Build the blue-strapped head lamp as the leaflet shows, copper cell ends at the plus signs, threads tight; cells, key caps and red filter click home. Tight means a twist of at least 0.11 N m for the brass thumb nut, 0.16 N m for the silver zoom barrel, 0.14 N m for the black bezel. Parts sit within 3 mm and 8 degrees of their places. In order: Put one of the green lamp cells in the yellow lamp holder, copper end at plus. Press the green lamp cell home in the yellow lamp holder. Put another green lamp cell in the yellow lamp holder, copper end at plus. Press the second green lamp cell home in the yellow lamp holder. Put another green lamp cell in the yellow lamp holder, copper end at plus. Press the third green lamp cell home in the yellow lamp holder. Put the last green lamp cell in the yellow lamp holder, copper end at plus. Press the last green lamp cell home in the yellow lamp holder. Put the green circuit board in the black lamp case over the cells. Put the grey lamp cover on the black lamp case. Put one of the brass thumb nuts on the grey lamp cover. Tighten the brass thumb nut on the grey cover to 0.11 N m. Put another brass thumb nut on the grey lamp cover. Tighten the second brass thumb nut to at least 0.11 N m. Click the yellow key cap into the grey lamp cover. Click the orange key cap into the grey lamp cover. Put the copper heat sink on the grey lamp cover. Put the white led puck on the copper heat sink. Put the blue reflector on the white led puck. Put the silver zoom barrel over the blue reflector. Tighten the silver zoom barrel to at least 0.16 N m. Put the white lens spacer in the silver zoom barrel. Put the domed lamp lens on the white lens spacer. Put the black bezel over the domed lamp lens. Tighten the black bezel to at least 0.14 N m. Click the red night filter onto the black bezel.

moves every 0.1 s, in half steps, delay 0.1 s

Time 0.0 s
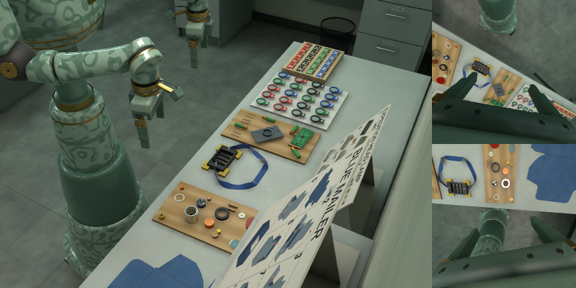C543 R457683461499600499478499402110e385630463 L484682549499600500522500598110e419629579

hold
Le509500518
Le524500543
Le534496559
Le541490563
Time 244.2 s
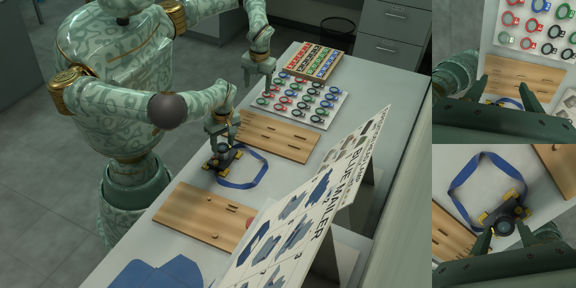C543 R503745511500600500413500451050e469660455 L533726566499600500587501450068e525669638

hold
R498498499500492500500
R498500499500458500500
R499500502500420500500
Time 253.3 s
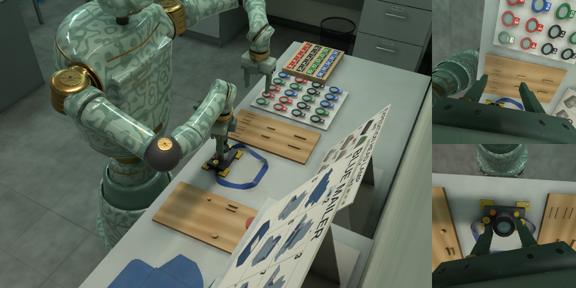C543 R502746511500600499504501600050e463693451 L533726566499600500587501450068e525669638

R499498502500388500500
R497500501500388500500
R498500499500388500500
R500500500500386500500e490534512
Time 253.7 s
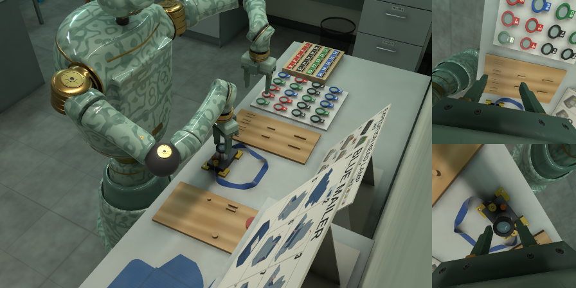C543 R502746511500600499427500568050e462700452 L533726566499600500587501450068e525669638

R500500500500390500500
R497500501500400500500
R498498499500418500500
R500500500500452500500
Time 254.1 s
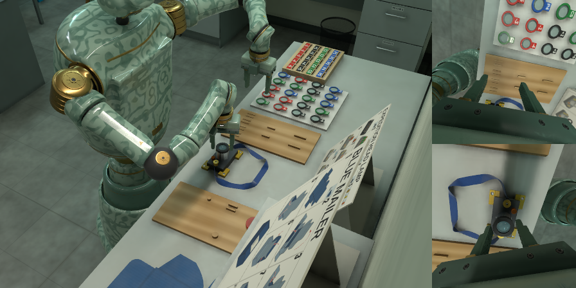C543 R502746511500600499400500499050e460706455 L533726566499600500587501450068e525669638

R500500500500484500483
hold
hold
hold
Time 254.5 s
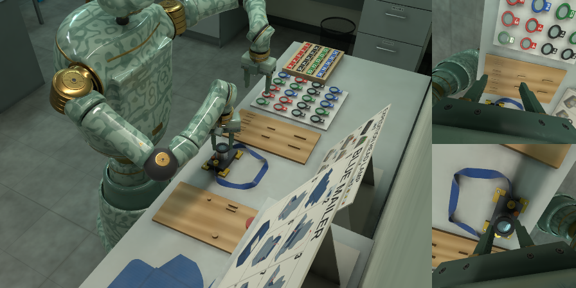C543 R502746511500600499400500492043e460706455 L533726566499600500587501450068e525669638

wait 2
R498500499500542500500e503494497
R498500499500584500500
R498500499500602500500
R498500499500608500500
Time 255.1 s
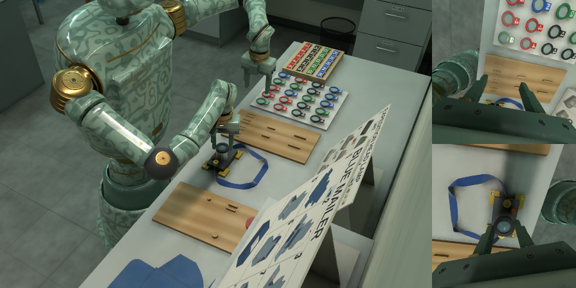C543 R502746511500600499406500533043e461703453 L533726566499600500587501450068e525669638

R498500499500612500500e507474492
R498500499500612500500
R498500499500612500500
R498500499500614500500
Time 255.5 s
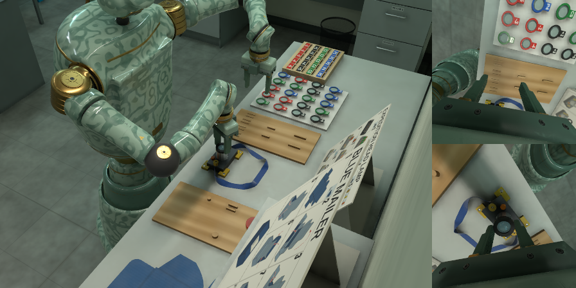C543 R502746511500600500462500593043e463696451 L533726566499600500587501450068e525669638

R498500499500614500500e508474496
R498500499499612502500
R498500499499612502500
R497500501500612500500
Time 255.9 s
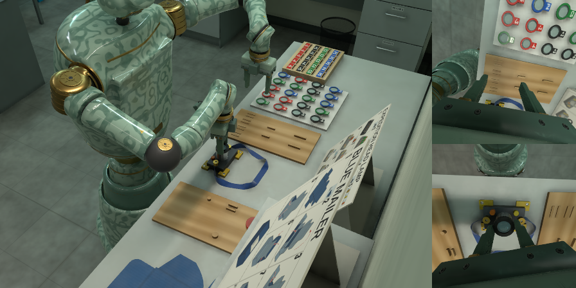C543 R502746511500600500546500589043e464690450 L533726566499600500587501450068e525669638

R497500501500612500500
R500500500500612500500e506476502
R500500500500612500500
R500500500500612500500
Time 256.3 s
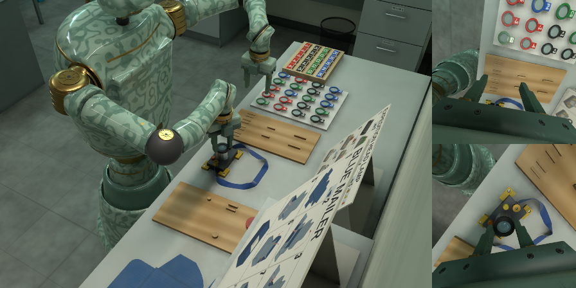C543 R502746511500600499597500523043e465683449 L533726566499600500587501450068e525669638

R499500502500612500500
R499500502500612500500
R500500500500612500500
R500500500500614500500
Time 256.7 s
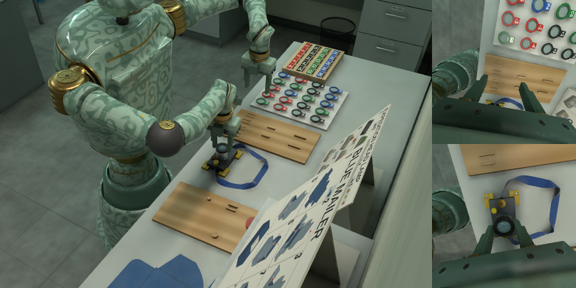C543 R502746511500600499581499441043e467676450 L533726566499600500587501450068e525669638

R500500500500612500500e503476503
R498500499500612500500
R500500500500612500500
R500500500500612500500
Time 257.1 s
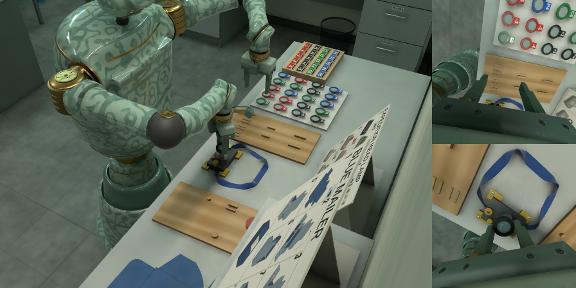C543 R502746511500600499508499400043e468669452 L533726566499600500587501450068e525669638

R500500500500612500500
R500500500500610500500
R498500499500600500500
R498498499500582500510
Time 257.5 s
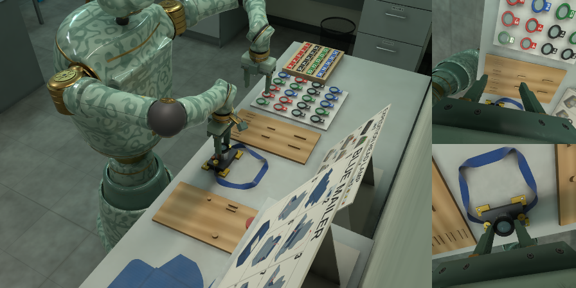C543 R502746511500600499431500427043e468662454 L533726566499600500587501450068e525669638

R498498499500548500507
hold
R499498502500502500500
R499500502500494500500
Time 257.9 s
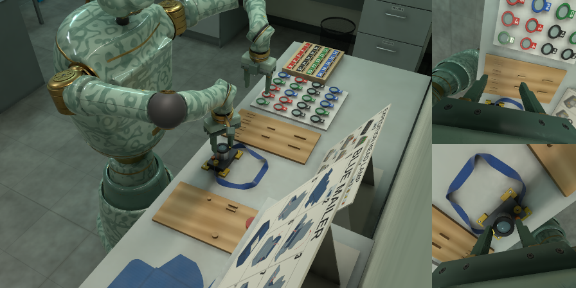C543 R502746511500600500413500451050e469660455 L533726566499600500587501450068e525669638

R500500500501460498500
R500498500501424498500
R498498499500402500500e498538487
R498500499500394500500
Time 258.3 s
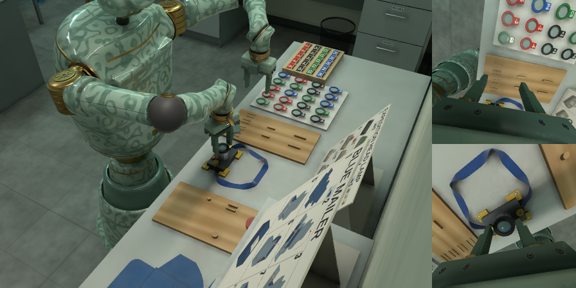C543 R502746511500600500438500422050e468665453 L533726566499600500587501450068e525669638

R500500500500392500500
R500500500498392499500
R497500501498390499500
R497500501500392500500
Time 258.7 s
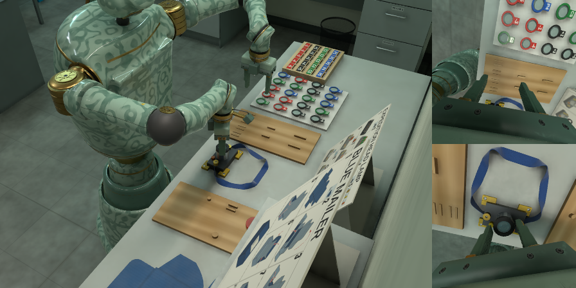C543 R502746511500600499516499401050e467672451 L533726566499600500587501450068e525669638

R500500500500392500500
R501500498500392500500
R500500500500392500500
R500500500498392499500
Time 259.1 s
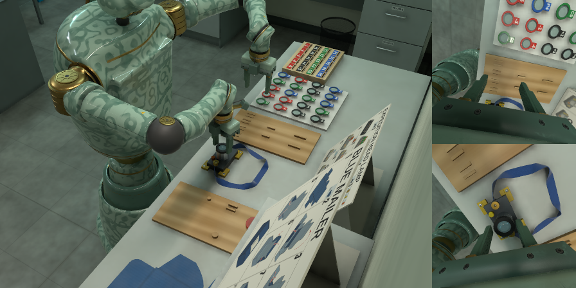C543 R502746511500600500584500445050e466678450 L533726566499600500587501450068e525669638

R497498501498392499500e494534500
R497498501500392500500
R498500499500390500500
R500502500500394500500
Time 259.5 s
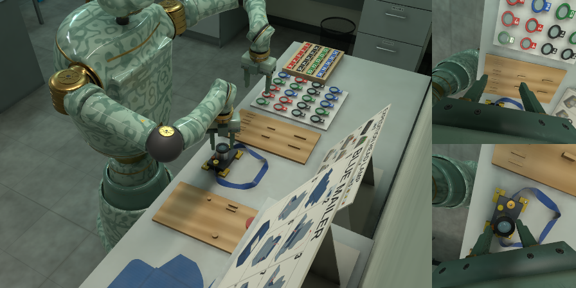C543 R502746511500600499597500525050e465685450 L533726566499600500587501450068e525669638

R500500500500406500500
R500498500501422498500
R498500499501454498500
R498500499500484500483
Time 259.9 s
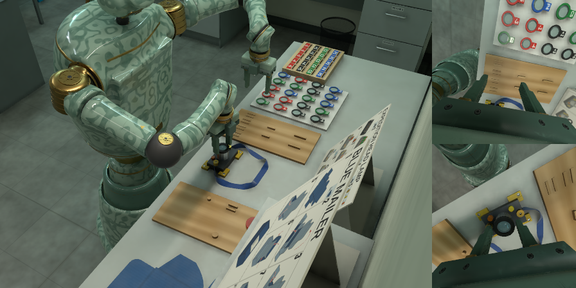C543 R502746511500600500562500579050e464689450 L533726566499600500587501450068e525669638

hold
hold
hold
hold
hold
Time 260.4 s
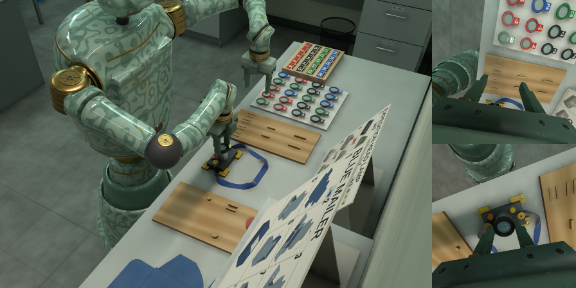C543 R502746511500600500559501581043e464689450 L533726566499600500587501450068e525669638

hold
R500500500500540500500
R500500500500582500500
R500500500500600500500e504480499
R500500500498606499500
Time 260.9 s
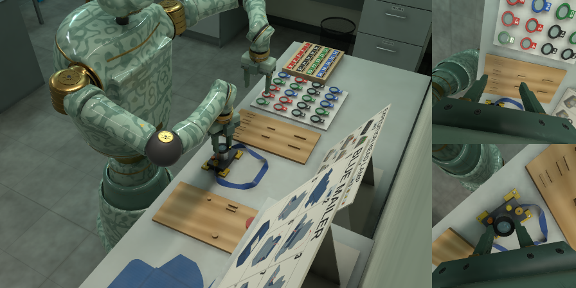C543 R502746511500600500591500542043e465686450 L533726566499600500587501450068e525669638

R500500500500608500500
R500500500500608500500
R500500500500608500500
R500500500500608500500
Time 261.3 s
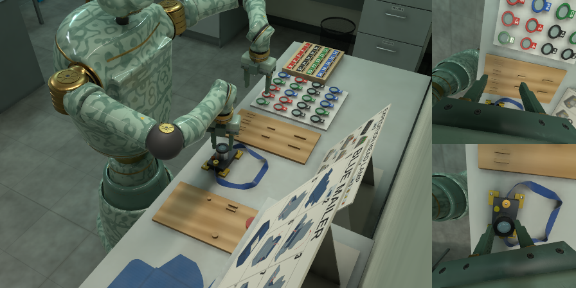C543 R502746511500600500592500462043e466679450 L533726566499600500587501450068e525669638

R498500499500608500500e505476504
R498500499500610500500
R498500499500612500500
R500500500500614500500
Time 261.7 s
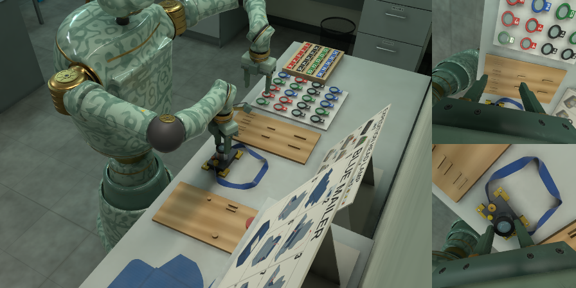C543 R502746511500600500536499407044e467673451 L533726566499600500587501450068e525669638

R500500500500612500500
R500498500500612500500
R500498500500612500500
R500498500500614500500e503472509
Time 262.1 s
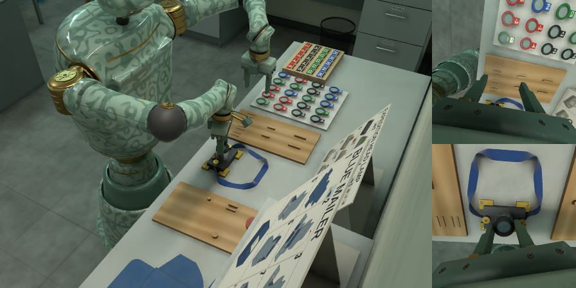C543 R502746511500600499456499410043e468666453 L533726566499600500587501450068e525669638

R500498500500602500500
R498498499500584500500
R498498499500550500500
hold
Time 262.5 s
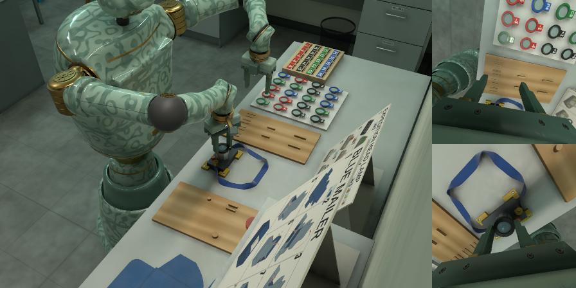C543 R502746511500600500414500449043e469661455 L533726566499600500587501450068e525669638

hold
hold
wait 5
R498498499498504499510
R498498499498504499507
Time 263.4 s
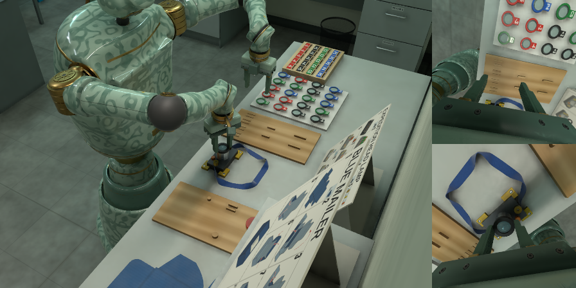C543 R502746511500600499413500450053e469661455 L533726566499600500587501450068e525669638

hold
R500498500
hold
hold
hold
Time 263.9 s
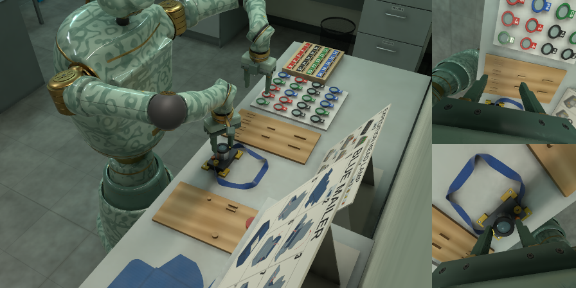C543 R502746511500600499413500451050e469661455 L533726566499600500587501450068e525669638

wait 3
R498490499
R499480496
R509476471
R518478443
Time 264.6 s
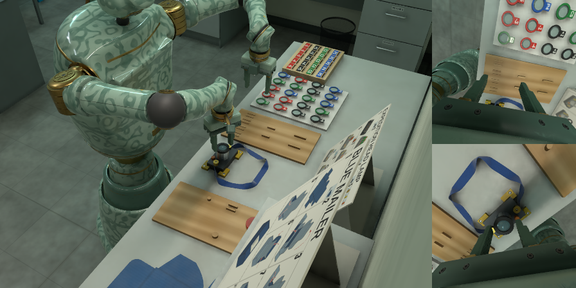C543 R503742508500600499413500451050e467659453 L533726566499600500587501450068e525669638

R526486416
R530494398500500500511
R532502393
R534508393
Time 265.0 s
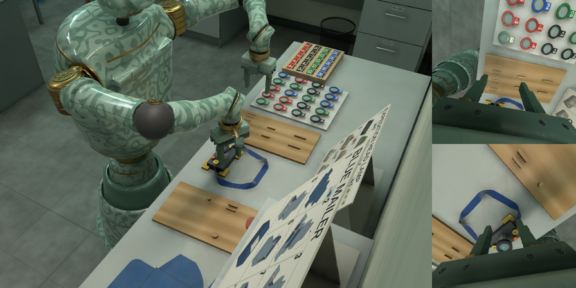C543 R510741487500600499413500451061e460660442 L533726566499600500587501450068e525669638

R534512391500502500500
R534512391
R534516391
R533518395499500497500
